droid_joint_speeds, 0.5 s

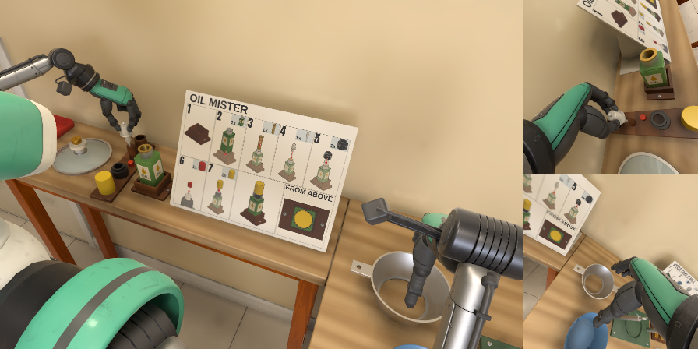R joints -23 68 75 113 85 -98 1, 353 -510 246, 0 0 -100, 100 0 0, 96, tips 15 -12 123, 21 106 124, 4 106 125, -13 107 122, -28 104 102. L joints 89 64 -73 90 105 -67 -32, 560 266 125, 0 0 -100, -58 81 0, 15, tips 15 -29 124, 24 -59 126, 6 -59 125, -9 -40 59, -21 -40 53. Torso joints 230. Base. Camera -27 -414 705, 67 30 -68, 43 -90 3

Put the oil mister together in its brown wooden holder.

[0.00, 0.00, 0.00, 0.00, 0.00, 0.00, 0.00, 0.00, 0.000, 0.000, 0.000, 0.000, 0.000, 0.000, 0.000, 0.000, 0.000, 0.000, 0.000, 0.000, 0.000, 0.000, 0.000, 0.34, -0.11, 0.09, -0.07, 0.05, -0.36, 0.19, 0.99, 0.000, 0.000, 0.000, 0.000, 0.000, 0.000, 0.000, 0.000, 0.000, -0.002, -0.003, -0.004, -0.001, -0.002, -0.002, 0.001, 0.000, 0.000, 0.000]
